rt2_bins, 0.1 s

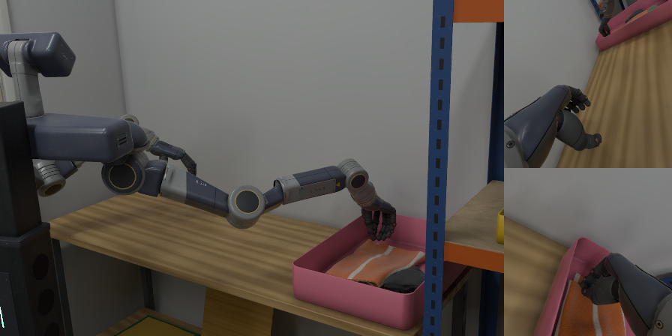R 441 -769 852, 0 0 -100, 84 -54 0, 0, tips 13 41 124, 21 50 126, 4 51 125, -12 51 122, -27 53 110. L 527 -143 962, 5 -16 -99, -27 95 -17, 58, tips 15 -10 125, 21 -84 125, 4 -84 125, -13 -84 122, -27 -86 109. Base. Camera -1173 -935 1522, 92 29 -28, 29 -96 -5

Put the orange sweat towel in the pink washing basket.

0 128 129 128 129 130 128 177 128 120 128 128 134 128 128 134 128 128 135 128 128 134 128 128 128 128 128 128 128 99 128 128 128 128 128 128 128 128 128 128 128 128 128 128 128 128 128 128
